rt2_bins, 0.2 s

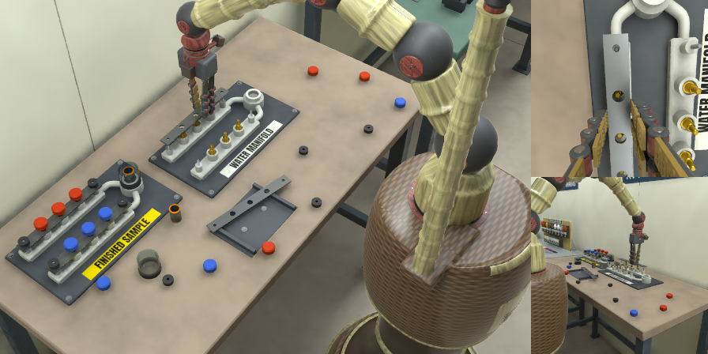R 711 127 976, 0 0 -100, -99 -10 0, 27. Base. Camera -358 1042 2297, 44 -48 -76, -74 -67 0

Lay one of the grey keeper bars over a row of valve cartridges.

0 129 128 120 128 128 128 254 128 128 128
